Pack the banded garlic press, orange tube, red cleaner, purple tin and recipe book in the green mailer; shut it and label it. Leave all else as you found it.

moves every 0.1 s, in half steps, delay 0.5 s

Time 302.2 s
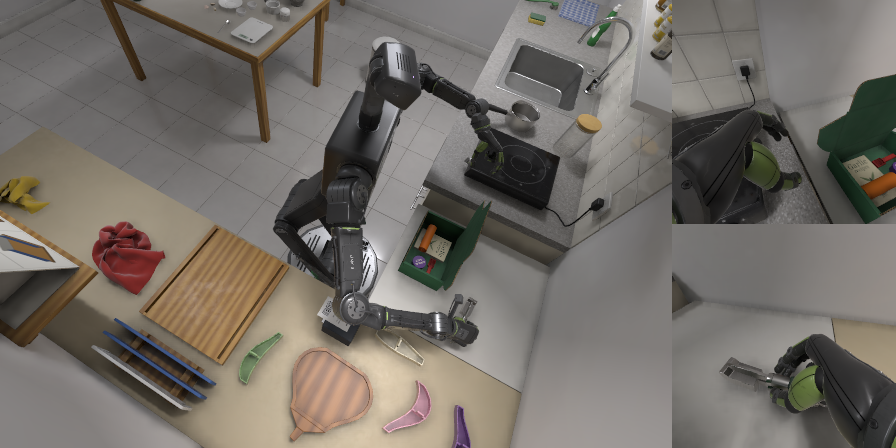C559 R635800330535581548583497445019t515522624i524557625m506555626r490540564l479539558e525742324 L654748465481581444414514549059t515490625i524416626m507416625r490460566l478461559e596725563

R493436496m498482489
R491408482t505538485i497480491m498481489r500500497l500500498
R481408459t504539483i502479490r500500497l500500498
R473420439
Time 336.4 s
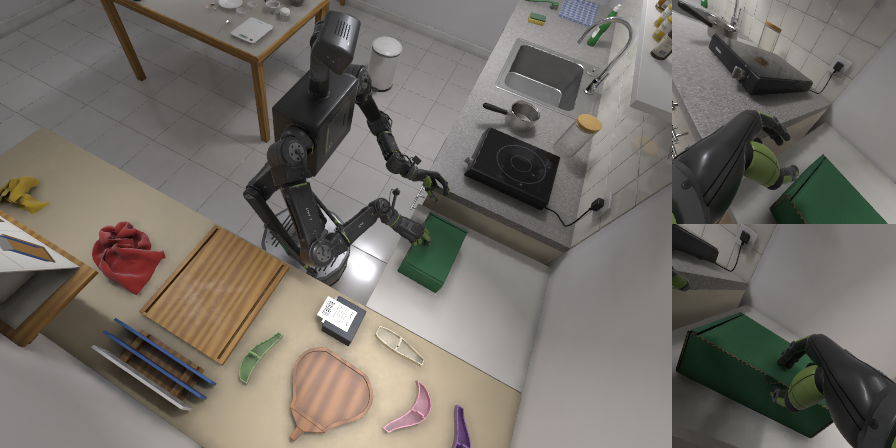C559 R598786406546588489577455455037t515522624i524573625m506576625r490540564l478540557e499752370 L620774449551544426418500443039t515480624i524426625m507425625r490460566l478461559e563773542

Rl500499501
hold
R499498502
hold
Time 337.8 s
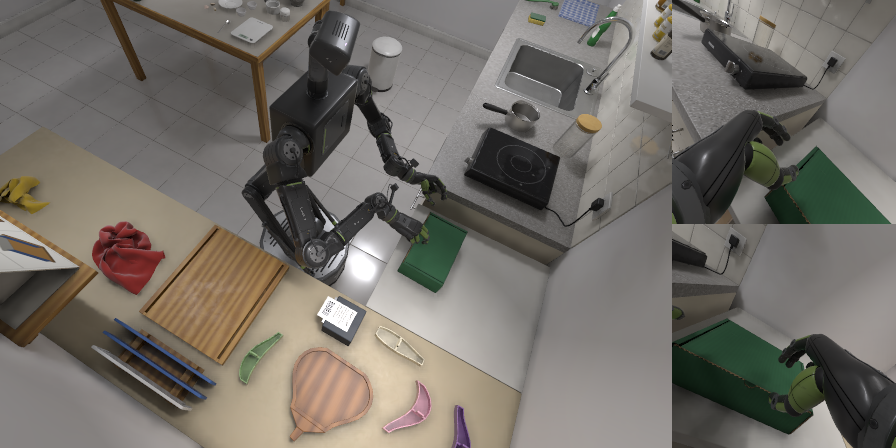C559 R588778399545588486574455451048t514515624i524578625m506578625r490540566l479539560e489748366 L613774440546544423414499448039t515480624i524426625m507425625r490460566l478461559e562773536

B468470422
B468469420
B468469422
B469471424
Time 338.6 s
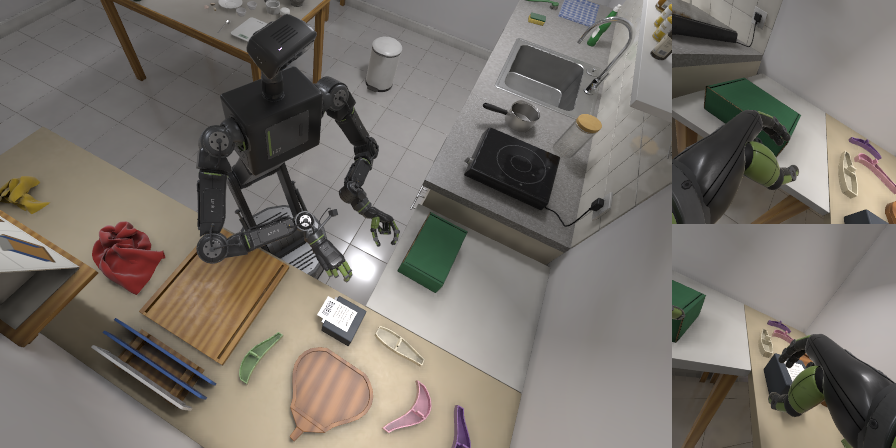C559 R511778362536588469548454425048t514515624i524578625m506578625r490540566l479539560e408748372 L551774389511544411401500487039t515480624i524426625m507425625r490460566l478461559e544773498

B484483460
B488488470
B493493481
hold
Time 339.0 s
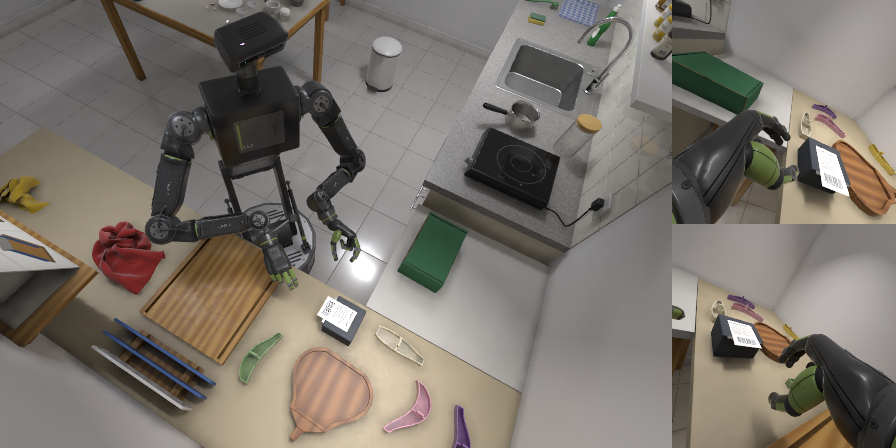C559 R475778357530588463533454417048t514515624i524578625m506578625r490540566l479539560e380748383 L519774376495544410400500506040t515480624i524426625m507425625r490460566l478461559e534773486

hold
hold
hold
R495496504500502500500
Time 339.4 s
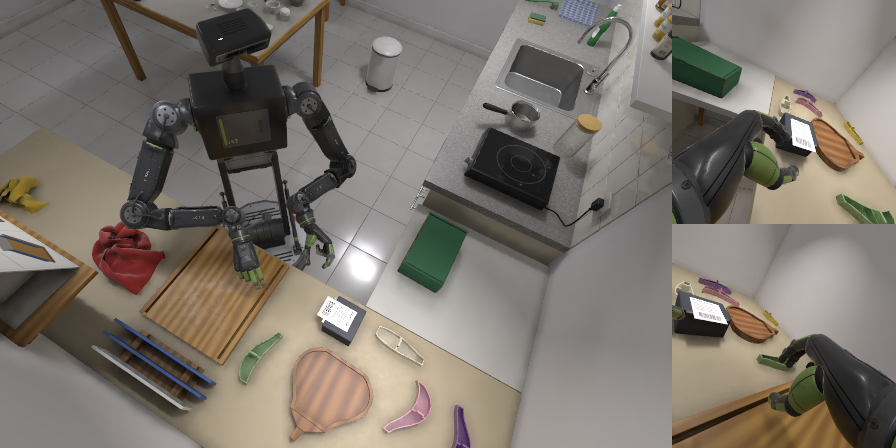C559 R452778357526588460524454414048t514515624i524578625m506578625r490540566l479539560e358748395 L498774371485544411401500517040t515480624i524426625m507425625r490460566l478461559e524773478

hold
hold
hold
R496498503 L500498500501500498500m500501500
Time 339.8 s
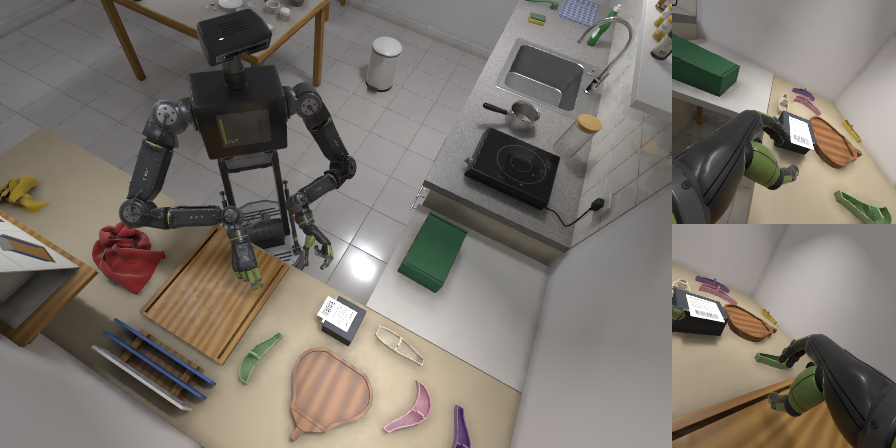C559 R452778356525588460523455414048t514515624i524578625m506578625r490540566l479539560e356748397 L498774370484544412401500517040t515480624i524426625m507425625r490460566l478461559e523773477

R475498509 L497498494507498490500
R450498519 L493500487512496481500t500499500i500501500
R428498526 L492500480516494474500
R416498527 L491500478519494472500i499500500
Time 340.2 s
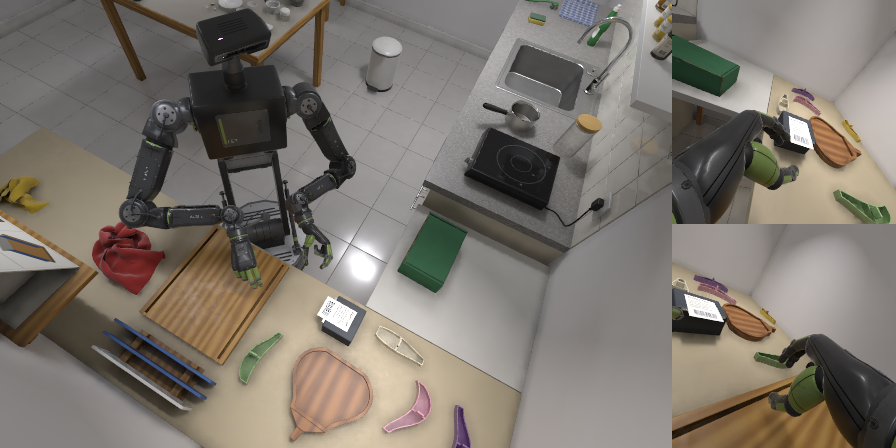C559 R451778357525588460523455414048t514515624i524578625m506578625r490540566l479539560e356748397 L498774371484544412402500517040t515480624i524426625m507425625r490460566l478461559e523773477

R414498527e417470534 L491500475522494471500t500494499i500502500m499503499r500500499
R420498528e422466534 L491502475521494468500t500499500i500499500m500501500r501500500
R435498525e437470530 L492502476521494468500t500495499i500502500m500502499r500500499
R455500517 L493504478520494470500t500501500i500499500m500499500r500500501
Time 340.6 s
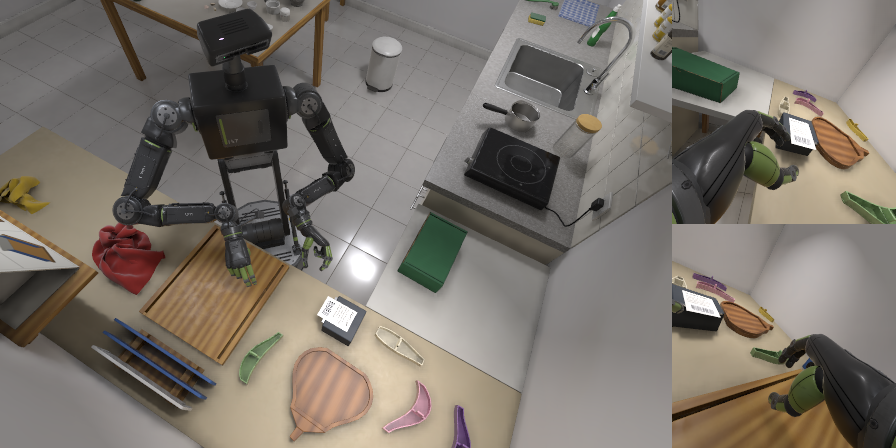C559 R442778360525588460523455414048t514515624i524578625m506578625r490540566l479539560e347747400 L497775368492552415402510515038t515480624i524427625m507426625r490460566l478461559e520773471

R478498509 L494502477520494470500t500496500i500502500m500502500r499500500e477482450
L494502477520494470500t500501501m500501501e477480450
R501498503 L492504476522494471500t500496500i500503500m500502500r500500499
L492506476522494471500t500502500m500501500r501500500
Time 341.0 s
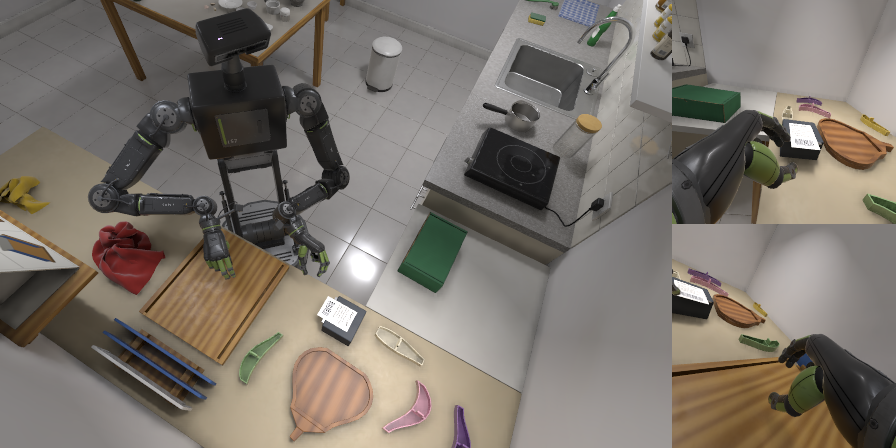C559 R425778365525588460523454414048t514515624i524578625m506578625r490540566l479539560e331741407 L496776362510565424406531514034t515477624i524427625m507428625r490460566l478461559e515771460

L492502476521494468500t500501500
L494504477521494468500t500501500i500499500r500500501
L492504476520494470500i500501500m500501500
L492506476520494470500i500499500m500500501
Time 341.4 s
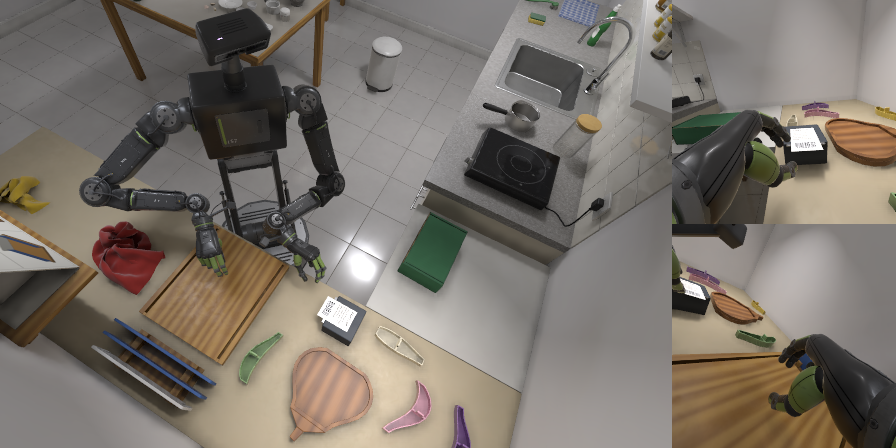C559 R422778366525588460523454414048t514515624i524578625m506578625r490540566l479539560e328739409 L495778357528571436414549516031t515475624i524429625m506429625r490460566l478461559e509768450

L492506476520494470500t500495499i500502500m500502500r500500499
L493506478519494472500t499500500i500499500m499500500r500500499e462474465
L495502484516496477500t500495499i500502500m500503499e473470466
L497500487511498483500t500502500m500501500r500500501e483472473
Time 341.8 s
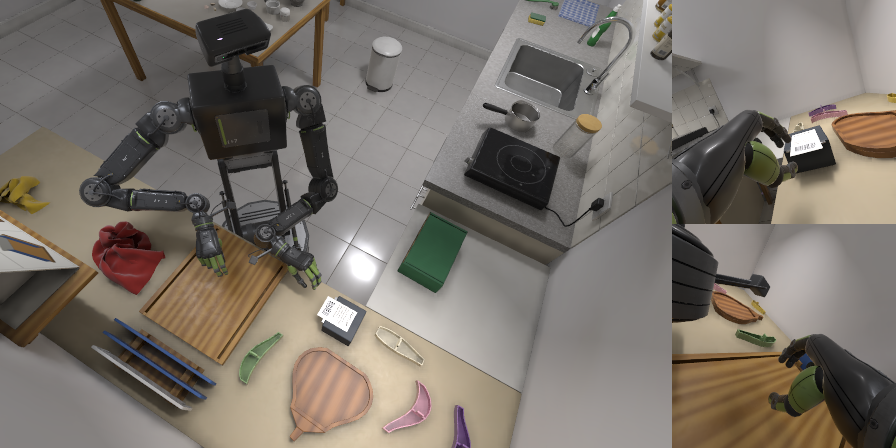C559 R422778366525588460523455414048t514515624i524578625m506578625r490540566l479539560e328739409 L494779352548571449427565521031t515476624i524430625m506430625r490460566l478461559e502764441

L501500494506498492500e490484484
hold
L501498503500500500500
hold
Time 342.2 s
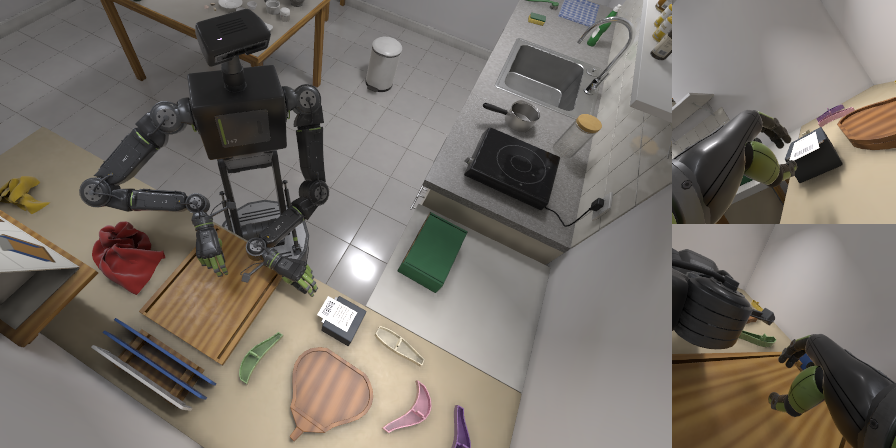C559 R422778366525588460523455414048t514515624i524578625m506578625r490540566l479539560e328739409 L493780348563566460439574528028t515473624i524430625m506431625r490460566l478461559e495760435

L504502502
L515520497e502492496
L527540491e503486490
L539540486e504484488
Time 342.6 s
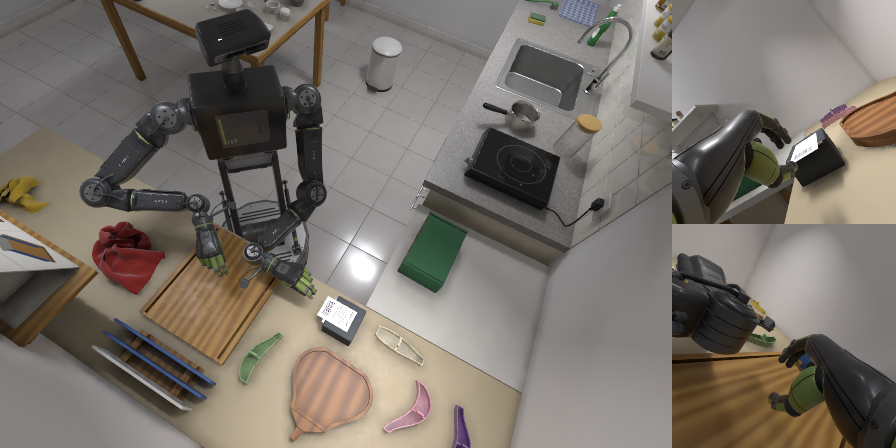C559 R422778366525588460523455414048t514515624i524578625m506578625r490540566l479539560e328740409 L493781346568564464443577530028t515475624i524432625m506432625r490460567l478461559e493757432

L542530484e504484488
L541514483e506482488
L538504484e506484489
L538498484
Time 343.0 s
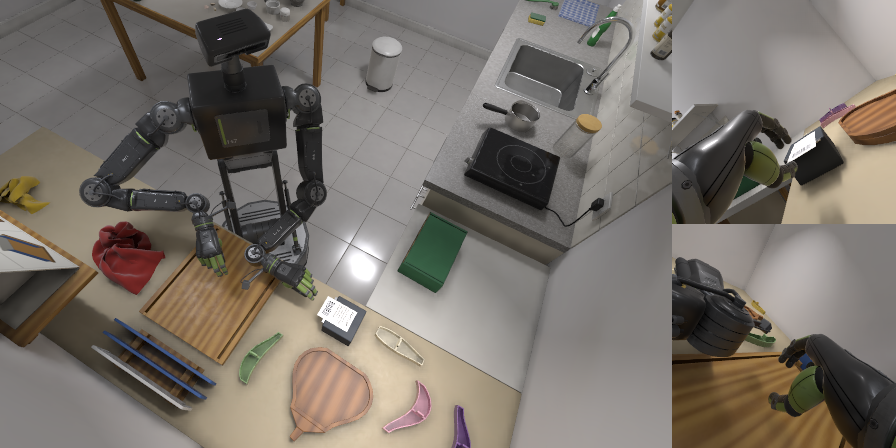C559 R422778366525588460523454414048t514515624i524578625m506578625r490540566l479539560e328739409 L496785345568564464443577530028t515475624i524432625m506432625r490460567l478461559e493755431

L534496486t500497500i500504500m500505500
L520494492
Li500504500m500505500
L501496503t500497500i500504500m500505500
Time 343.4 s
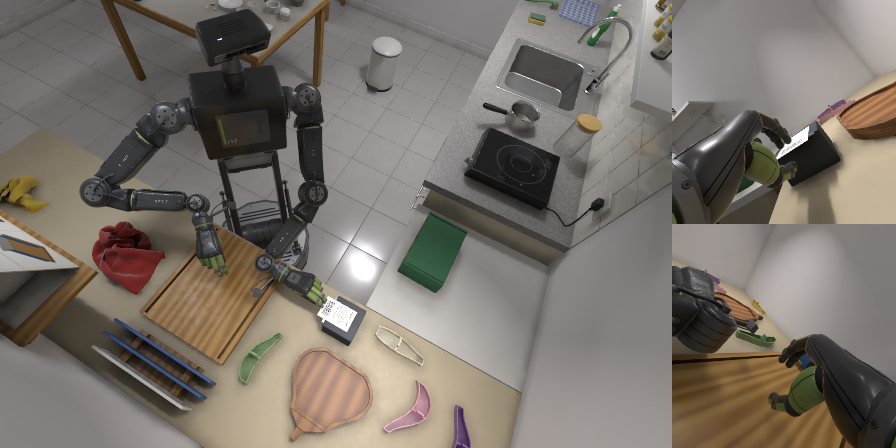C559 R422778366525588460523455414048t514515624i524578625m506578625r490540566l479539560e328740409 L504790341568564464443577530028t515475624i524432625m506432625r490460567l478461559e495752428

L501496503i500504500m500505500
Lt500497501i500504500m500505500
L501496503t500497501i500504500m500505500
Lt500496500i500504500m500505500
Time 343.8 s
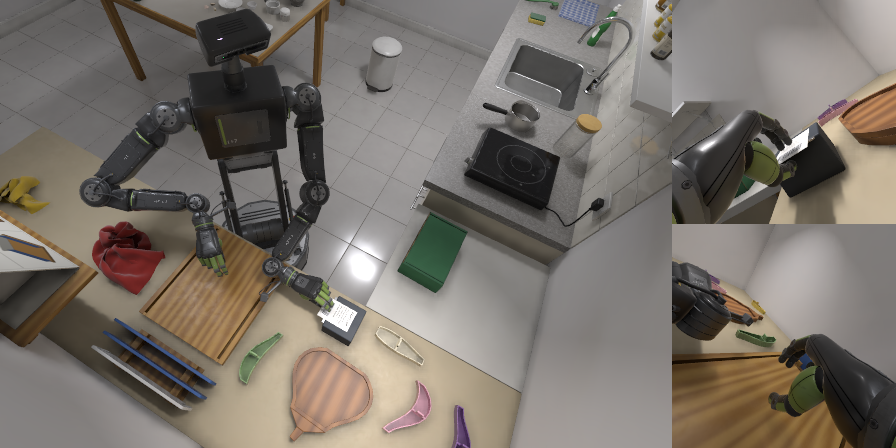C559 R422778366525588460523455414048t514515624i524578625m506578625r490540566l479539560e328739409 L509790338568564464443577530022t515472624i524435625m506436625r490460567l478461559e495751428

Lt500494500i500505500m500505500
Lt500494500i500505500m500505500
Li500505500m500504500
L503498504t500494500i500505500m500501500
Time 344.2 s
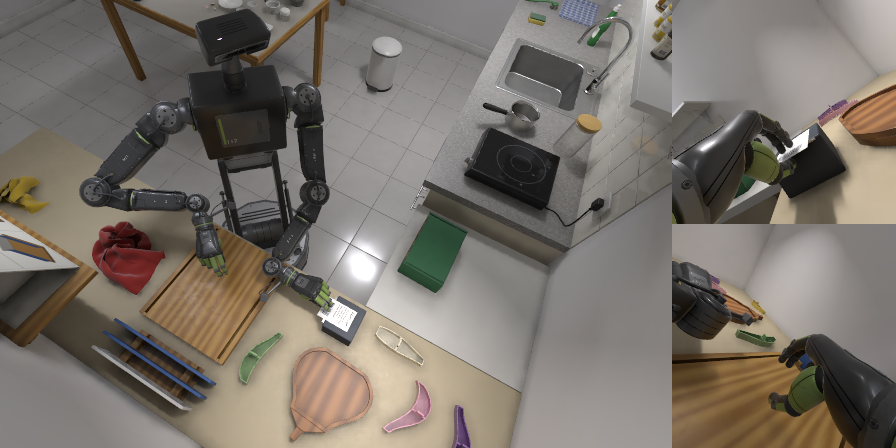C559 R422778366525588460523455414048t514515624i524578625m506578625r490540566l479539560e328739409 L509789338568564464443577530014t515470624i524440625m506442625r490460567l478461559e496751428

Lt500495498i500501499m500504498r500500499
Lt501487496i499504498m499507496r500500497l500499499
Lt502481492i498508496m499511494l501500497
L503500504t502481492i497509496m499512493r500500497l501499497
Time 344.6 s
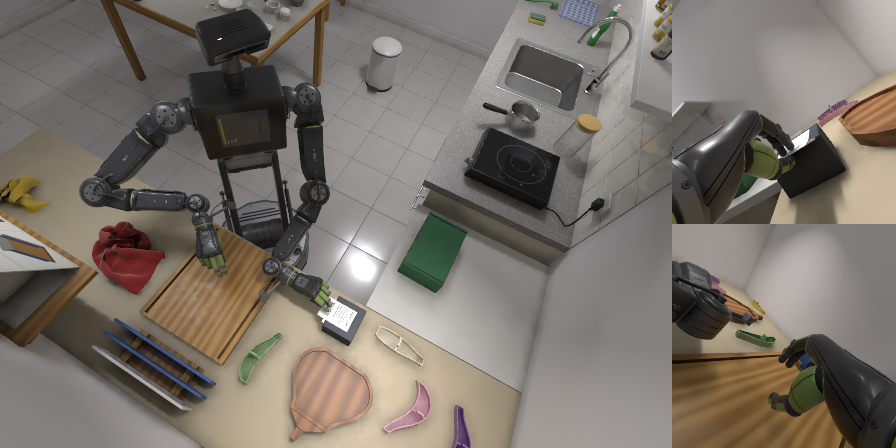C559 R422778366525588460523454414048t514515624i524578625m506578625r490540566l479539560e328739409 L509789338568564464443577530004t515465625i524446625m506446626r490460567l478461559e496751428

Lt502484493m499513493r500500497
L500494504t501485494i497509496r500500497l501499498
L495476506r500500497l500500498
L491452509r500500497l500500498
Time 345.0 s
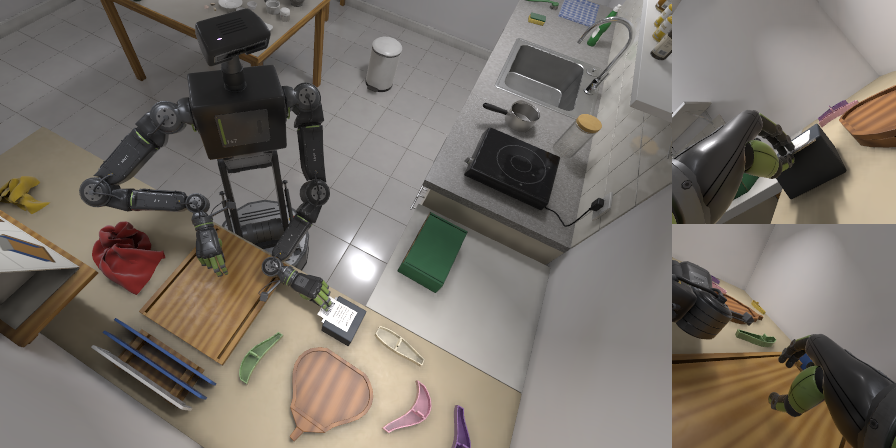C559 R422778366525588460523455414048t514515624i524578625m506578625r490540566l479539560e328739409 L509789338568564464444577530000t515461624i524447625m506446626r490460564l478461558e496751428

L488426510i499507497m497509495l500500498
L494408508r500499497l500499498
L499396506e536462487
L522404509e550460494
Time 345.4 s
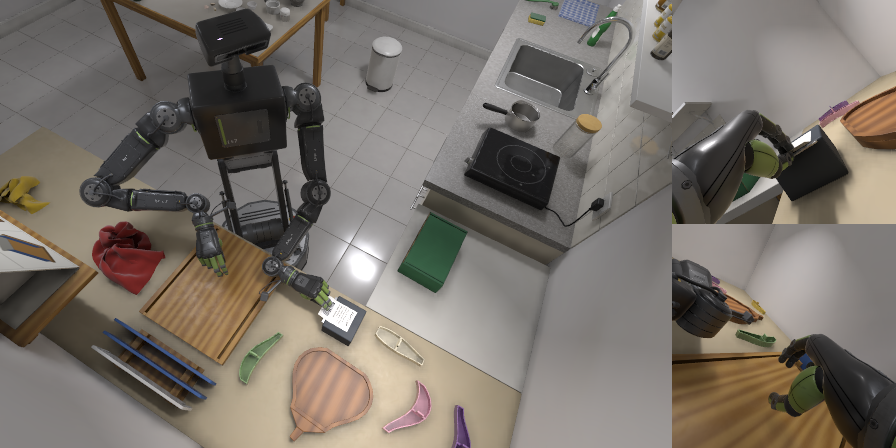C559 R422778366525588460523455414048t514515624i524578625m506578625r490540566l479539560e328739409 L509787339568564464444577530000t516459623i522449624m508449625r490460561l479460555e498750428

L560428515501500503500r499499499l500499498
L591458525502500505500
L606478530501500507500
L610492535501502507500t500485494m501508496r500499499e584492550
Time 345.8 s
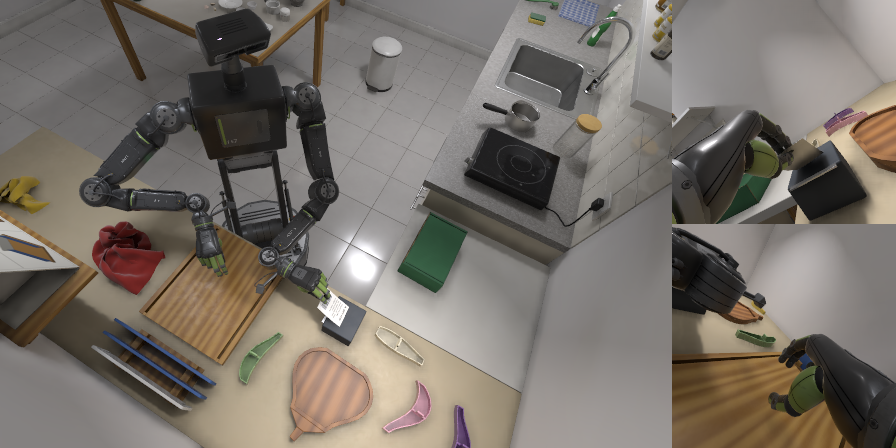C559 R422778366525588460523454414048t514515624i524578625m506578625r490540566l479539560e328739409 L507772340567564464443577530000t515459623i523448624m505450625r490459558l479460553e503747427

L609494538502502505500e582486554
L607492542e576484557
L606492544501500503500
L604494547501500503500
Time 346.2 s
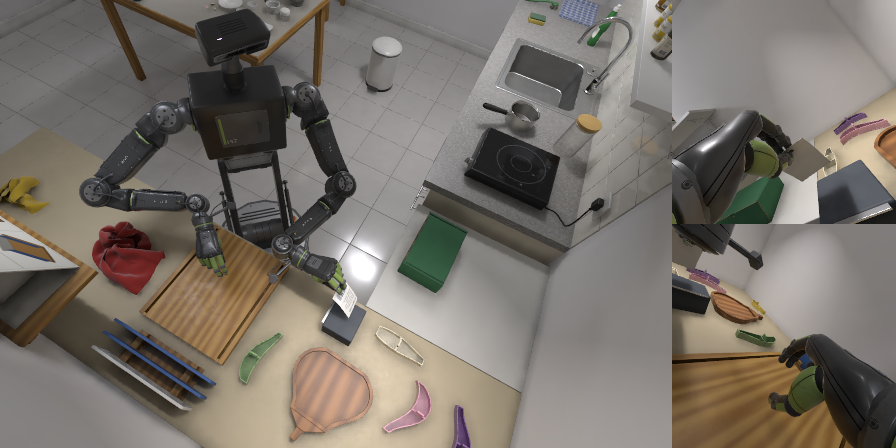C559 R422778366525588460523455414048t514515624i524578625m506578625r490540566l479539560e328739409 L521759343566566464441575531000t516459623i523448624m504450624r490458557l478458551e518741429

L602494551501500503500
L600494554e555476571
L599494556500502500500
L597494557
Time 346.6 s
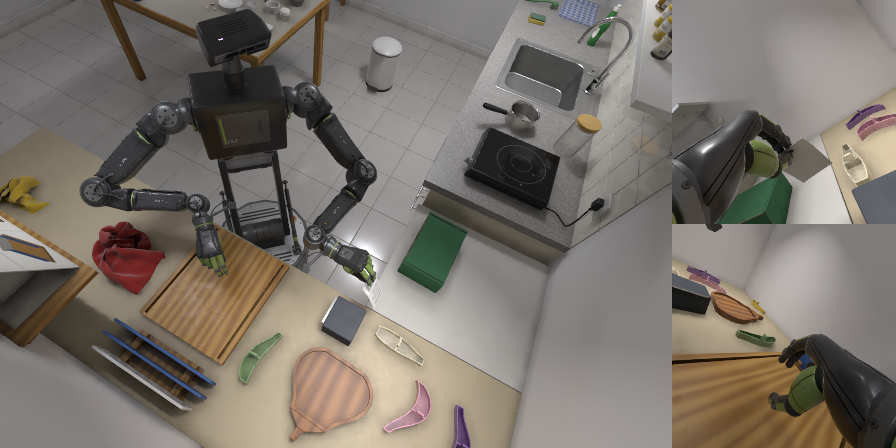C559 R422778366525588460523455414048t514515624i524578625m506578625r490540566l479539560e328739409 L546758353563569465439572533000t516459623i523448624m506450625r490458556l478458551e539738445

L595496560
L594494562498500499500
L593494564497500496500e528466571
L589496567
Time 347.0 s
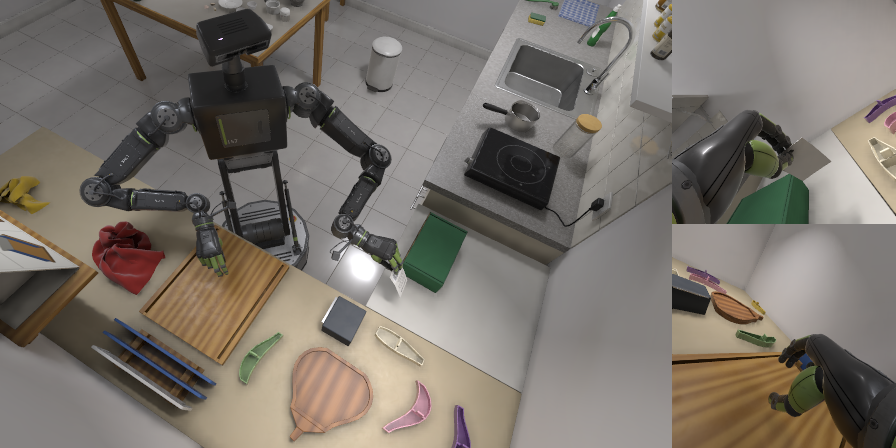C559 R422778366525588460523454414048t514515624i524578625m506578625r490540566l479539560e328739409 L566757362562570465438571533000t516459623i523448624m506450625r490458556l478458551e548735457

L588498568498502495500t499486494r500499500
L587500572498502495500
L584500573497502494500
L573502567497500494500
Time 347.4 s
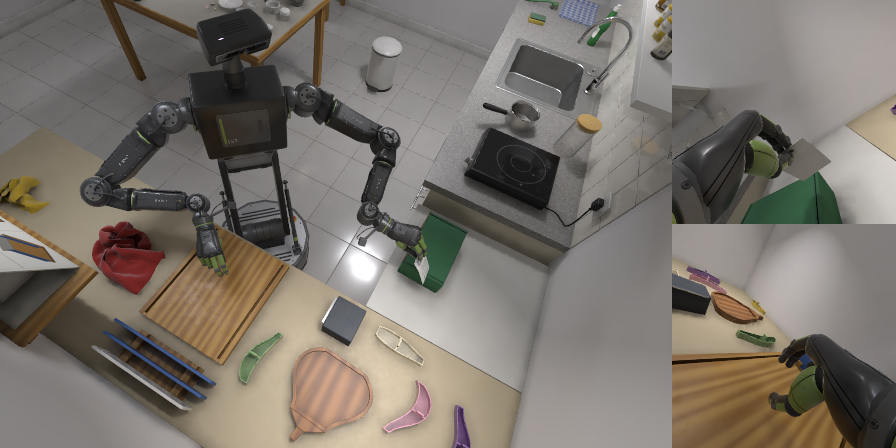C559 R422778366525588460523455414048t514515624i524578625m506578625r490540566l479539560e328739409 L589757376562570464439572533000t516459623i523448624m506450625r490458556l478458551e558728477

L556502554498500495500
L534500534500500496500
L512496515
L502496505
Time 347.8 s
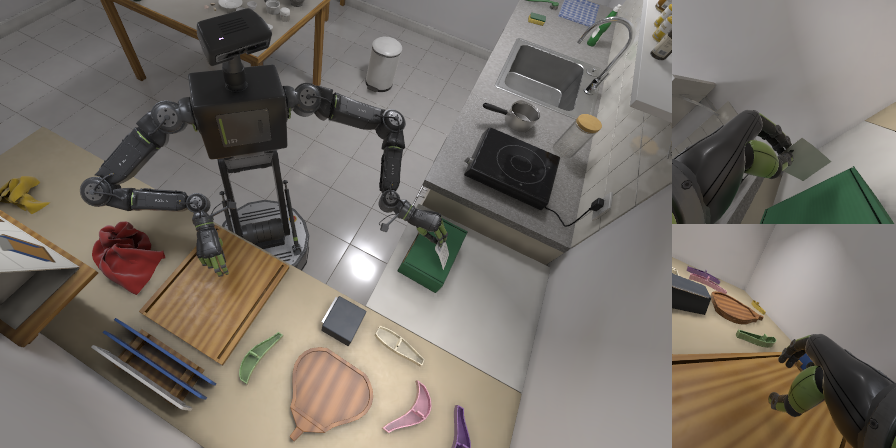C559 R422778366525588460523455414048t514515624i524578625m506578625r490540566l479539560e328739409 L608757391564567462442575533000t515460623i523448624m506450625r490457556l478458551e561722492

hold
hold
hold
Lt498486495
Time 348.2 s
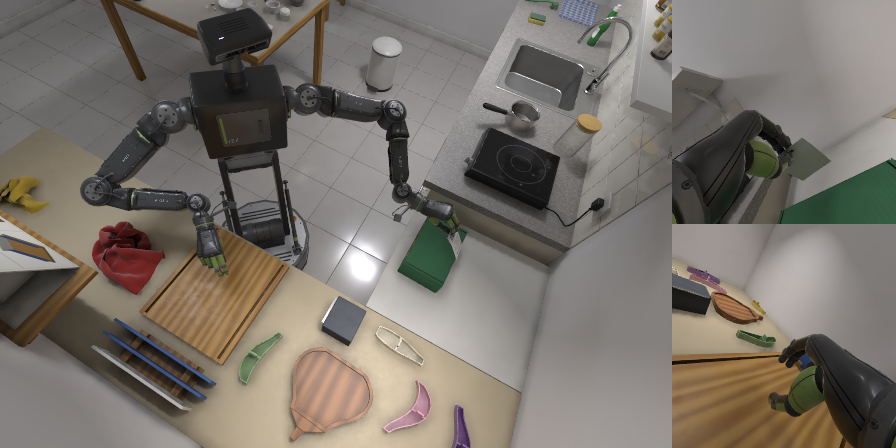C559 R423778366525588460523455414048t514515624i524578625m506578625r490540566l479539560e328739409 L617758399566565461444576533000t515460623i523448624m506450625r490457556l478458551e562719497

L494496499
hold
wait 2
L488518505
L481540510
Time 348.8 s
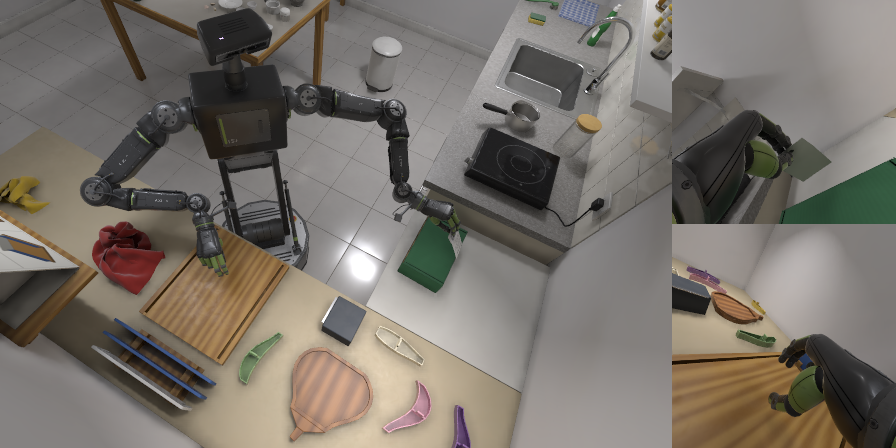C559 R422778366524588460523455414048t514515624i524578625m506578625r490540566l479539560e328739409 L617757399566565462444576533000t515460623i523448624m506450625r490457556l478458551e562719497

L478550511
L481550510
L475544514
L468540517e499506497
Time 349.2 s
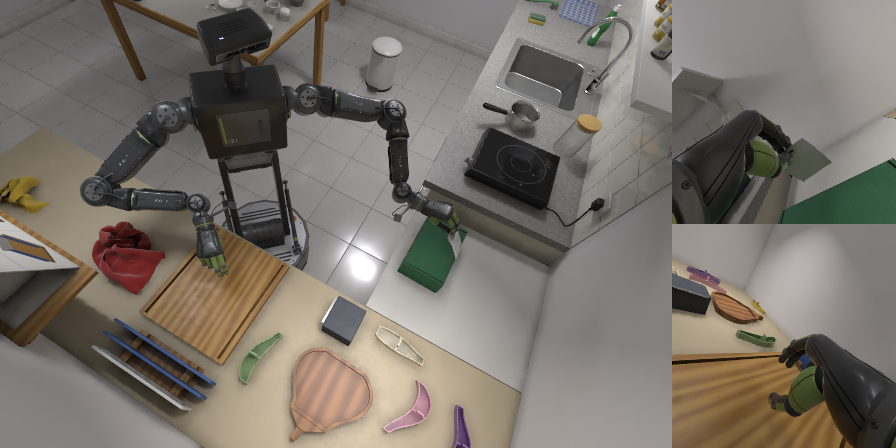C559 R422778366525588460523455414048t514515624i524578625m506578625r490540566l479539560e328739409 L616758399566564462444576532000t515460623i523448624m506450625r490457556l478458551e562719497

L468538519t498485494
L472534515
L477534513
L484532510
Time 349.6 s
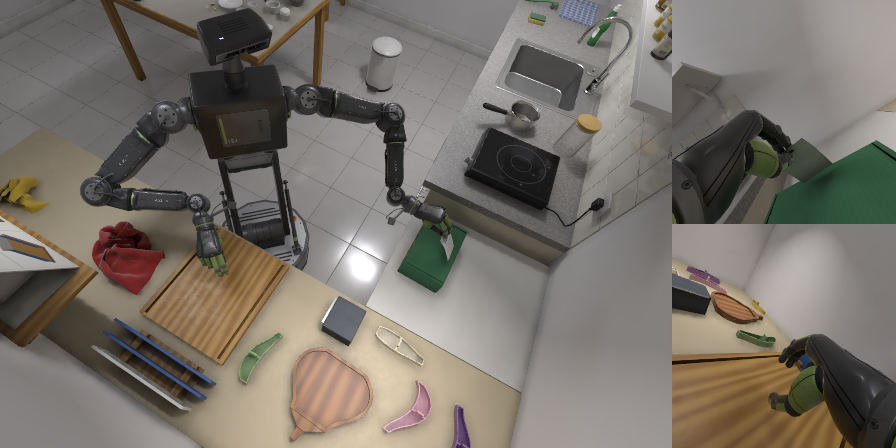C559 R422778366524588460523455414048t514515624i524578625m506578625r490540566l479539560e328739409 L613767401566565462444576532000t515460623i523448624m506450625r490457556l478458551e561722496

L486530509
L487526507t498489496i499505498m500506497
L496512503505500507500t499496499i500502499m500502499
L504496497511500517500t500501500i500499500m500499500
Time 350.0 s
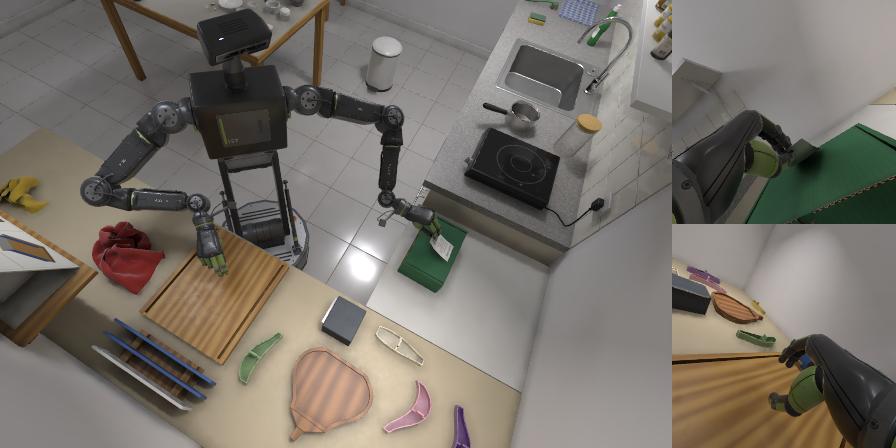C559 R422778366525588460523455414048t514515624i524578625m506578625r490540566l479539560e328739409 L606777404566565461444576532000t515460624i523449624m506450625r490457556l478458551e560725496

L510486494514500525500t500503500i500497500m500497500
L510484494517500529500t500500499i500499500m499500500
L513484493518500530500t500502500i500498500m500498500
L513486493517500532500t500506500i500494500m500492500r500500501l500500501
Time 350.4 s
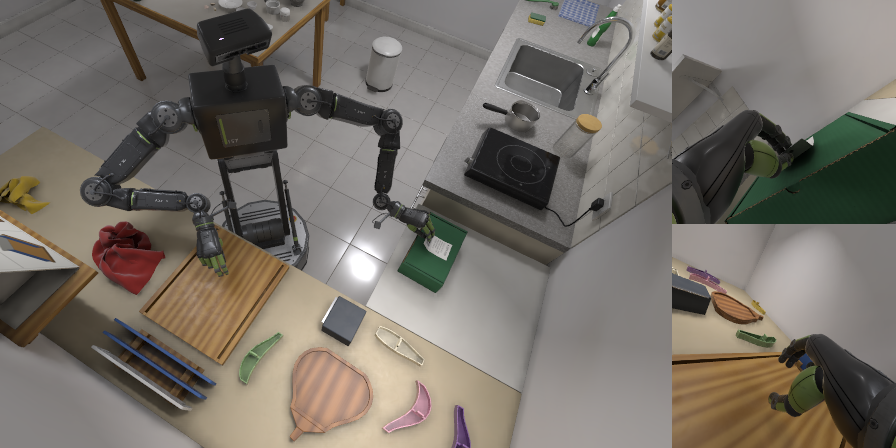C559 R422778366524588460523455414048t514515624i524578625m506578625r490540566l479539560e328739409 L604783406566564461444576532000t515460624i523449624m506450625r490457556l478458551e560727495

L513486493516500531500t500512501i500490501m500487500r500502503l500501503
L513488493517500529500i501493501m500491500r500503504
L513490493518500530500t500513500i501491501m500491500r500503505l501502505
L513492493517500532500t500511499m500494500r500501506l500501502
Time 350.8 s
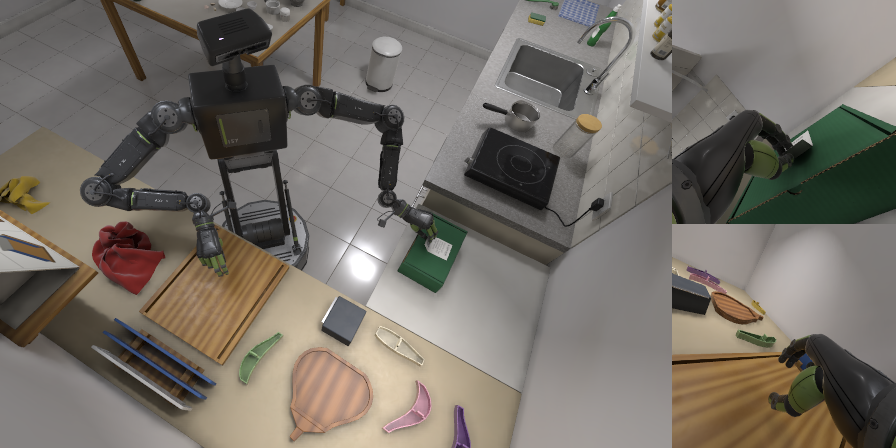C559 R422778366525588460523454414048t514515624i524578625m506578625r490540566l479539560e328739409 L606783405554578469433563539000t515462624i523447624m506448625r490457556l478458551e561723496

L513494493517500532500t500512499i500493500m500493500l500500502
L513498493517500529500t500510499i500493500m500494500r500499503l500500502
L511502492517500529500r500500502
L510506494517502529500t500505500i500496500m500496500
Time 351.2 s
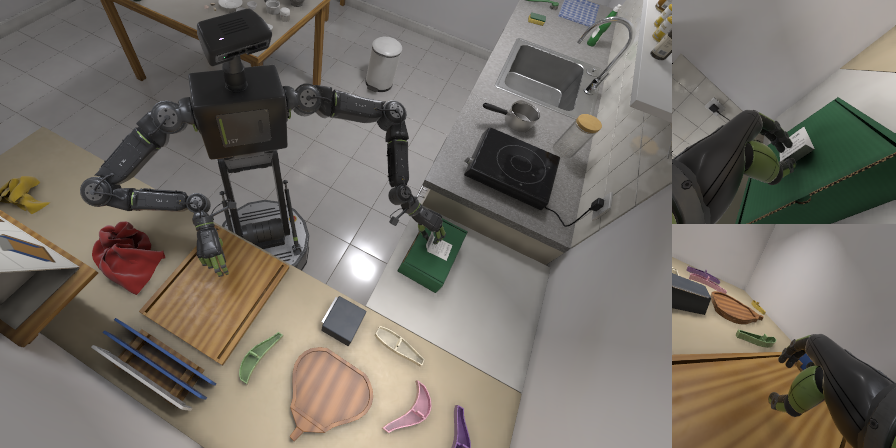C559 R422778366524588460523455414048t514515624i524578625m506578625r490540566l479539560e328739409 L608782403533593482420537547020t515472624i523438625m506437625r490459559l478459553e562719495

L507506495515502523500t499502500l500500502
L505502496510500516500t500500501
L501500498504500509500t499498501
Lt500496501l501500501
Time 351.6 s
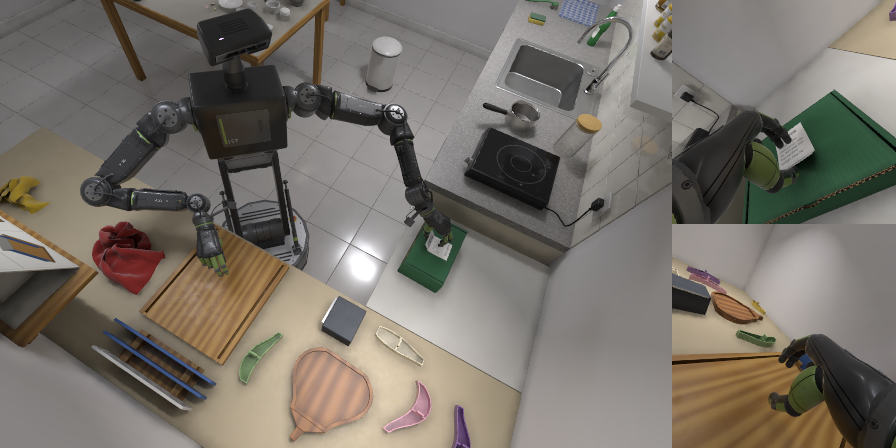C559 R422778366525588460523455414048t514515624i524578625m506578625r490540566l479539560e328739409 L611782402513599492414515549039t516484623i524431625m506430625r490460565l478460556e562719490

Lt500495501
Lt500494500l501501501
L499500502502500501500t500494500
L502504501505500507500
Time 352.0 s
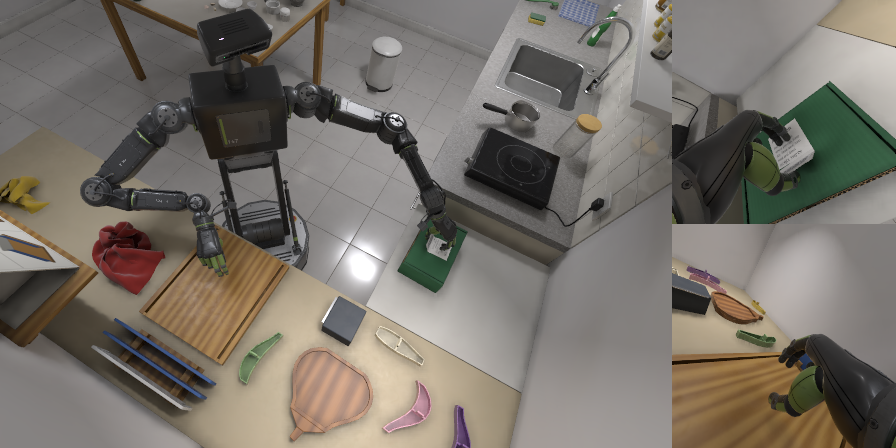C559 R423778366524588460523455414048t514515624i524578625m506578625r490540566l479539560e328739409 L612783401495600503414494550047t515489623i524427625m506426625r490460566l478460559e561720481

L503508499509500514500t500496500
L503510499511500514500
L500508500509500514500t500497500
hold
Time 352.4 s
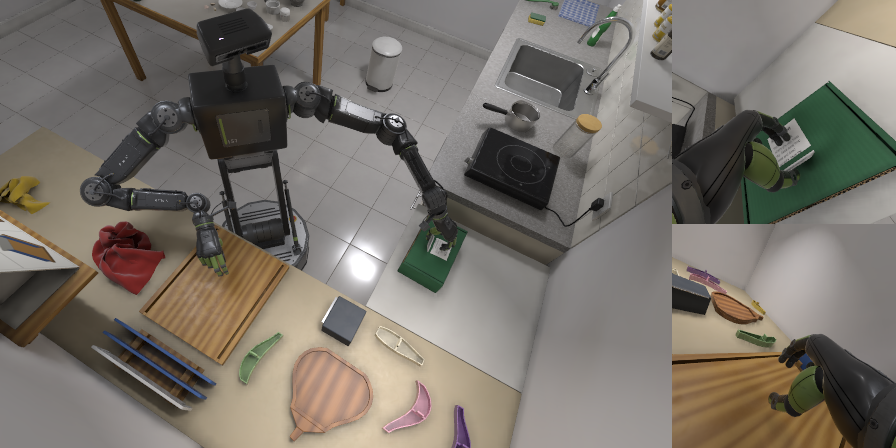C559 R422778366525588460523454414048t514515624i524578625m506578625r490540566l479539560e328739409 L612783401494600503414493550044t515485624i524427625m506426625r490460566l479461559e561720480

L499504502
hold
L496498503500500500500
Lt500501500i500498500
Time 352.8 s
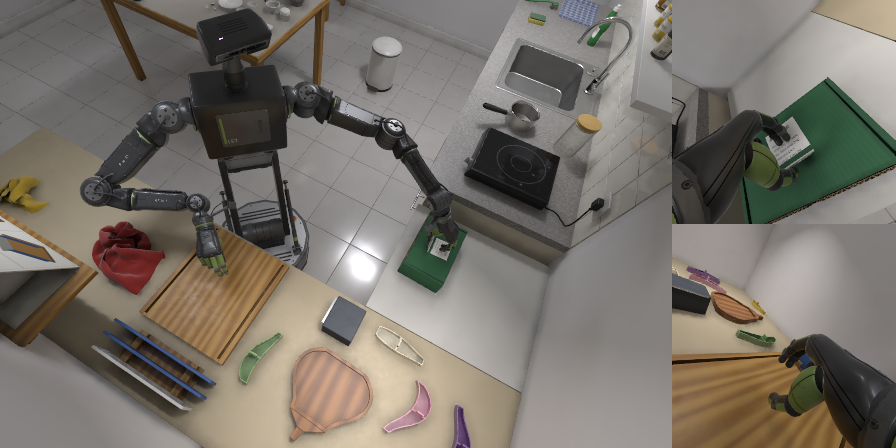C559 R422778366525588460523455414048t514515624i524578625m506578625r490540566l479539560e328739409 L613784401484598509415482550041t515482624i524427625m506426625r490460566l479461560e559721472

hold
L497500501
L499502502i500499501
hold
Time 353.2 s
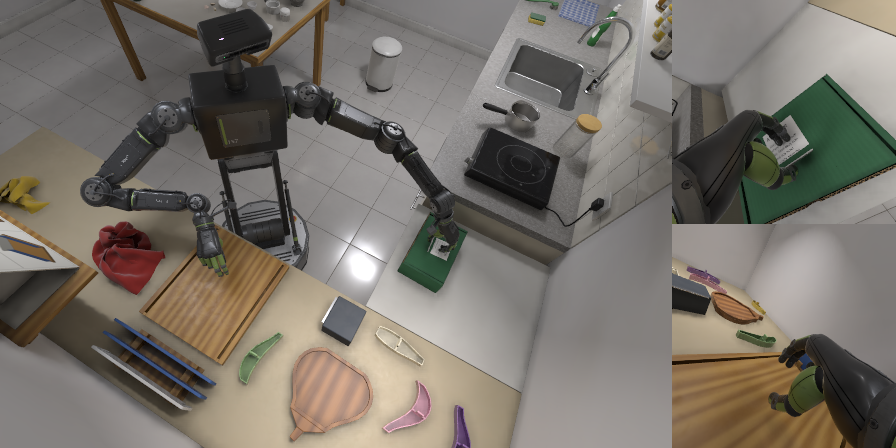C559 R423778366525588460523455414048t514515624i524578625m506578625r490540566l479539560e328739409 L613785401482598510416480549038t515480624i524427625m506426625r490460566l479461560e559721471

Li500498501
hold
Li501497500
L496502503t500504500i501492500m500496500
